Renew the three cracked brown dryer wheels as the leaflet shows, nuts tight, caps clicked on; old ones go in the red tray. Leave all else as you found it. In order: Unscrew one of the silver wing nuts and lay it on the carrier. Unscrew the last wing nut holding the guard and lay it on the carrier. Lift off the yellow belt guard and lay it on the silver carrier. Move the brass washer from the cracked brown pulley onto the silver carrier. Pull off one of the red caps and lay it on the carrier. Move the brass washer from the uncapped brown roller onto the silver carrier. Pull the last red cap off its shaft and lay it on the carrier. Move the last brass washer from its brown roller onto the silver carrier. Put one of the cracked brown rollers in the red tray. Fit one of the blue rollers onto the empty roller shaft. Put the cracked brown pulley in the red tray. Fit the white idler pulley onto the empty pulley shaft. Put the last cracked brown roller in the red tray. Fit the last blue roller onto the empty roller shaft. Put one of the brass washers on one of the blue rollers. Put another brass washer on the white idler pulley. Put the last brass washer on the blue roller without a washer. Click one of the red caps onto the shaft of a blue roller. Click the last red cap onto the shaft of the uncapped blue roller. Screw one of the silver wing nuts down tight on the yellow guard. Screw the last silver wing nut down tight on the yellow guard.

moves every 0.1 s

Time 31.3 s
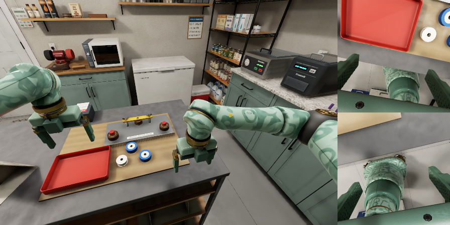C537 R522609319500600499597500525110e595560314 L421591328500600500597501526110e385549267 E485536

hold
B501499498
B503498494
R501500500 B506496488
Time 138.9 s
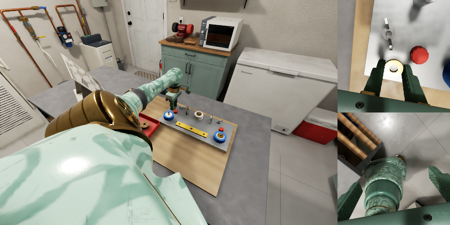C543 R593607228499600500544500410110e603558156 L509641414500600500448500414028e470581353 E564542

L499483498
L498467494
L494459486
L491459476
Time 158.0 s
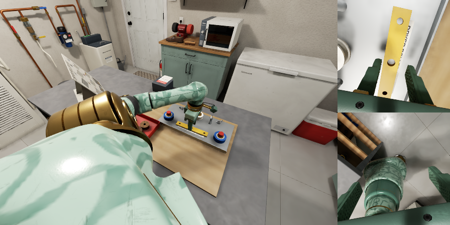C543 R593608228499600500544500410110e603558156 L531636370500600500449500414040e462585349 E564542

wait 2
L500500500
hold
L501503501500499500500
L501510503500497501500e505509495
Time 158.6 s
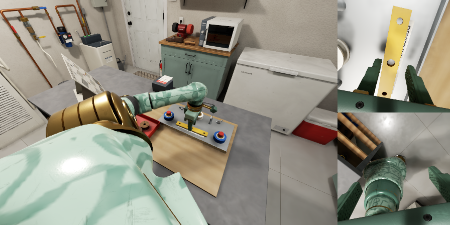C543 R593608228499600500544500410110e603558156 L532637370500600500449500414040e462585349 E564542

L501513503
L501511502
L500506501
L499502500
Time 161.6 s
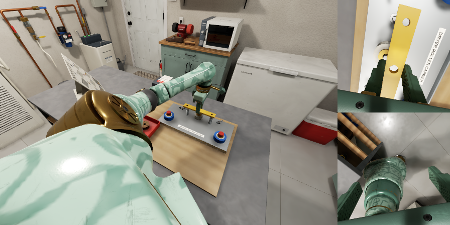C543 R593607228499600500544500410110e603558156 L543624389499600499448499414027e482581353 E564542

L505503507
L501505502501500499500
L499509500
L500511499
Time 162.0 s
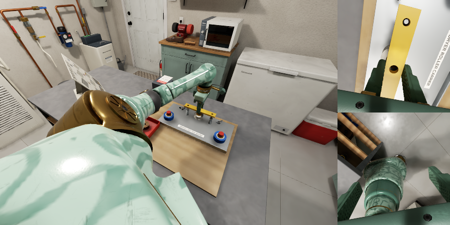C543 R593607228499600500544500410110e603558156 L544627391500600500448500414027e484582352 E564542

L500510500
L500508500
L499507500500500500511
hold
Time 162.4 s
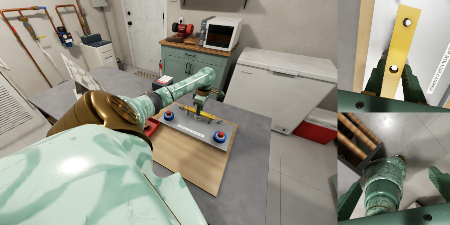C543 R593607228499600500544500410110e603558156 L544631391500600500448500414033e484583351 E564542

hold
hold
L500497499500499500500
L505484498500494500500
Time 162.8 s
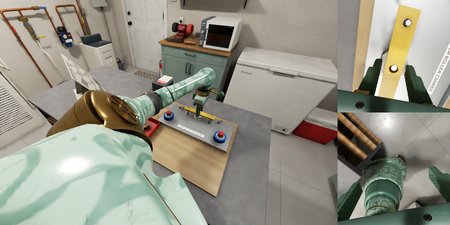C543 R593607228499600500544500410110e603558156 L544631391500600500449500414038e484583351 E564542

L513471496500488500497
L529477490500479500500
L545490485500470500496
L551506483500467501500
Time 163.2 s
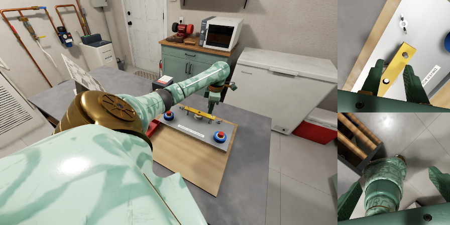C543 R593607228499600500544500410110e603558156 L559623386500600500484500401033e494580351 E564542

L547517485500468500500
L533527489500471500500
L517531494500476500500
L506521498501486499500
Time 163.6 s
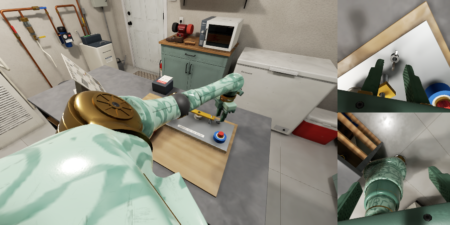C543 R593607228499600500544500410110e603558156 L571634382499600500523500403033e509580345 E564542

L501508499501495499497
hold
hold
hold
hold
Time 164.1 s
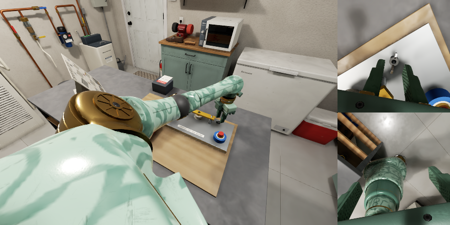C543 R593607228499600500544500410110e603558156 L571635382500600500525501403030e509581344 E564542

L500508500500499500500
L501515500
L501515500500499500500
L500511501
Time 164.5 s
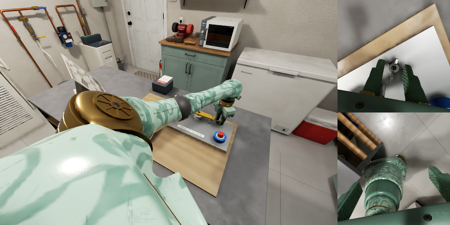C543 R593607228499600500544500410110e602558156 L571641382499600500527500404030e511581343 E564542

L499506500
hold
hold
L500499500500500499470
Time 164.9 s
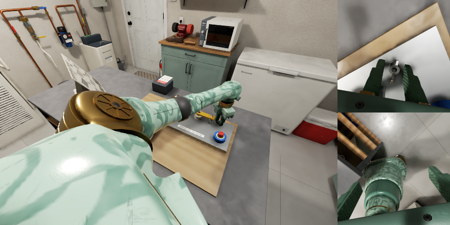C543 R593607228499600500544500410110e603558156 L571642382500600500527500404030e511582343 E564542

hold
hold
hold
L500497500
L499481500
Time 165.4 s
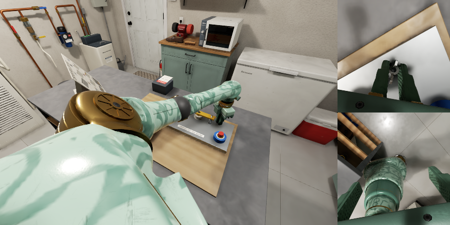C543 R593607228499600500544500410110e603558156 L571641382500600500527500404015e510582343 E564542

L496463499
L488453499
L481452499499499501500
L473464499
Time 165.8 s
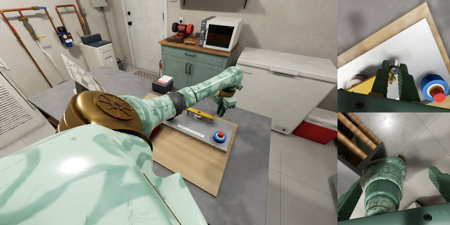C543 R593607228499600500544500410110e603558156 L567623382501600501527501404015e504580348 E564542

L469479499499500501500e472501510
L479490499
L492497499
hold
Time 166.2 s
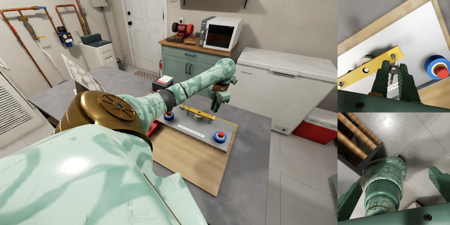C543 R593607228499600500544500410110e603558156 L559618381500600500527500404015e496580351 E564542

hold
L499510501
L499520501
L500520500
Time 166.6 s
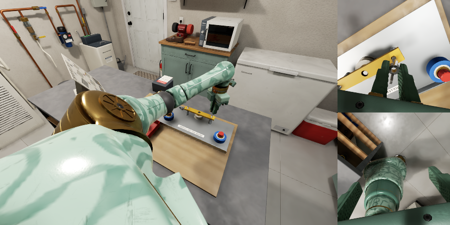C543 R593607228499600500544500410110e603558156 L559622382500600500528500404015e496582350 E564542

L500514500
L500510500
L500509499
L500507499
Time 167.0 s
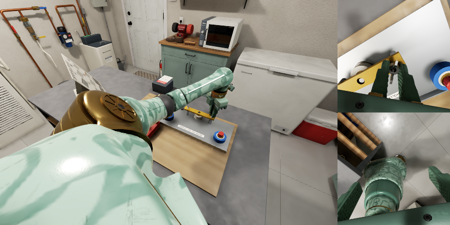C543 R593607228499600500544500410110e603558156 L559627382500600500527500404015e496584348 E564542

L500505500500504500500
L500502501500522500500
L500502501500542499500
L500502501501551499500
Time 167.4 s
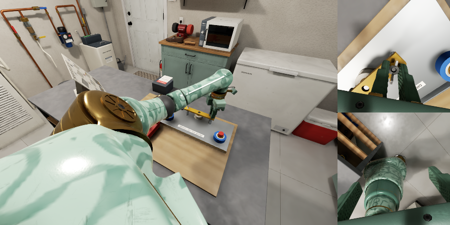C543 R593607228499600500544500410110e603558156 L559628382500600500505500400015e496584348 E564542

L500502500501549500500
L500502500501531500500
hold
L500502501500502500500
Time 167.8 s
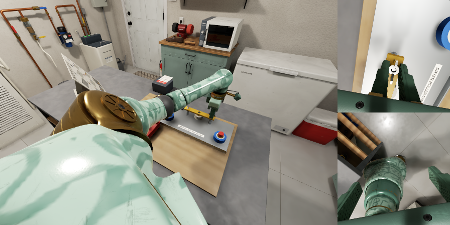C543 R593608228499600500544500410110e603558156 L559628382500600500451500413015e496584348 E564542

hold
hold
L500502501500500500528
hold
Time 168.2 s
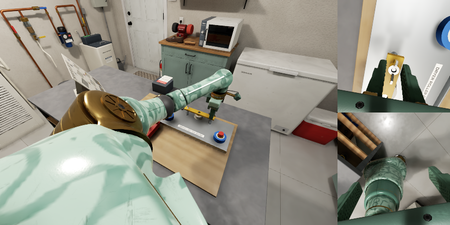C543 R593607228499600500544500410110e603558156 L559629382500600500450500413039e496584348 E564542

hold
hold
L499498498
L497498496
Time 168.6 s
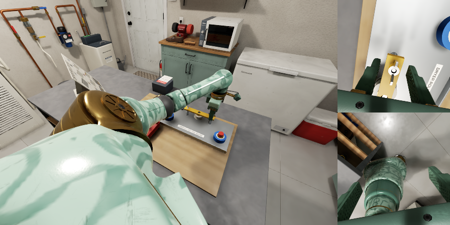C543 R593607228499600500544500410110e603558156 L559629381500600500450500413043e496584348 E564542

L498498494
L506498487500497500500
L513500480500493500500e508506493
L507500476500492500500
